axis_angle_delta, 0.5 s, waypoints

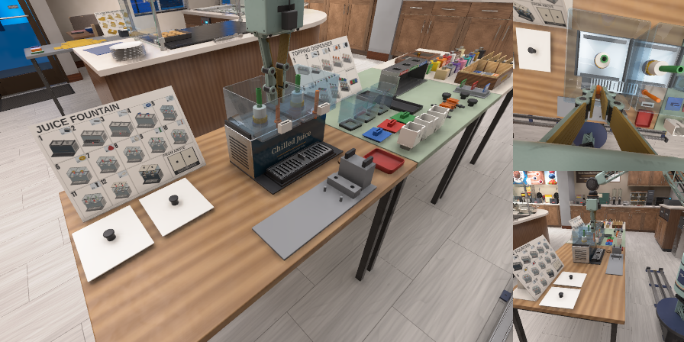R 803 -381 281, 0 0 -100, -42 -91 0, 11. Base. Camera 518 269 558, 39 -69 -61, -89 -45 -6

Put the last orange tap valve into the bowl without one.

position: 0.1 0.0 -0.6; gripper: 0.0
